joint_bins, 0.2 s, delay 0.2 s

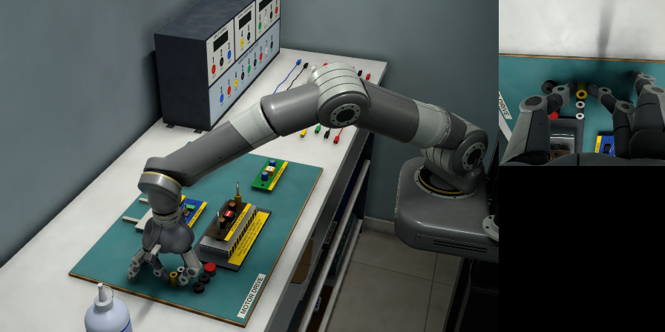R joints -44 54 -24 74 5 67 3, 647 327 39, 0 0 -100, 99 -11 0, 17, tips 0 -22 175, 30 95 176, 0 18 178, -30 94 176. Torso joints 860. Base. Camera 207 1214 992, 23 -80 -55, -96 -27 -1

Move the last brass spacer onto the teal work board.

127 119 126 126 120 141 126 44 128 128 128 128 139 122 128 129 128 128 140 121 128 128 128 128
